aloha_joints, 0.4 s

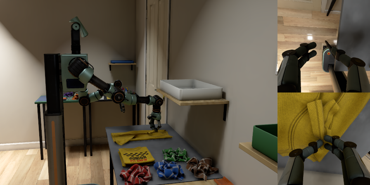R joints 47 -14 36 1 -82 -111, 621 -55 800, -1 18 -98, -51 84 16, 2, tips 0 -11 143, 12 8 145, -12 8 145. L joints -2 13 122 18 -109 100, 421 263 876, 18 -7 -98, 0 -100 7, 35, tips 0 27 145, 12 -26 146, -12 -25 146. Torso joints 739. Base. Camera 136 -1798 1413, 20 96 -18, 98 -20 1
[-0.027, 0.233, 2.137, 0.312, -1.906, 1.740, 0.28, 0.000, 0.027, 0.145, 0.012, -0.026, 0.146, -0.012, -0.025, 0.146, 0.814, -0.239, 0.631, 0.014, -1.435, -1.940, 0.02, 0.000, -0.011, 0.143, 0.012, 0.008, 0.145, -0.012, 0.008, 0.145, 0.739, 0.000, 0.000, 0.000]

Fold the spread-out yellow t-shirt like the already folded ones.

[-0.027, 0.233, 2.136, 0.312, -1.906, 1.739, 0.28, 0.000, 0.027, 0.145, 0.012, -0.026, 0.146, -0.012, -0.025, 0.146, 0.790, -0.241, 0.676, 0.034, -1.450, -1.946, 0.29, 0.000, -0.028, 0.146, 0.012, 0.026, 0.147, -0.012, 0.026, 0.147, 0.739, 0.000, 0.000, 0.000]
